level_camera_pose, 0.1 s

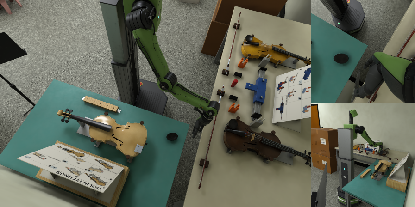R 268 1160 385, -39 56 -73, 18 83 53, 47, tips 15 4 124, 15 89 125, 6 43 74, -10 41 66. Base. Camera 1289, 3 89 45, 100 -3 0
R567790346461556427518583553047t500500500i500500500m500500500r500500500 B500500500

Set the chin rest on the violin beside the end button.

R566792345458554427532584544047i500499500
